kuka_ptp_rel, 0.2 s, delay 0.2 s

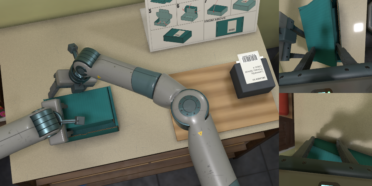R joints 91 0 -100 55 -66 61 48, 727 159 43, 0 45 -89, 0 -89 -45, 80. L joints 120 35 -125 115 -89 55 -14, 615 156 107, 27 -10 -96, -96 0 -27, 75. Torso joints 585. Base. Camera 255 -6 1324, 31 -7 -95, -22 -97 0

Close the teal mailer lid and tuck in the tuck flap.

L: PTP_REL {A1 -0.90, A2 -0.20, A3 0.49, A4 -2.04, A5 3.42, A6 0.57, A7 -3.52}
L: GRIP(75.1)
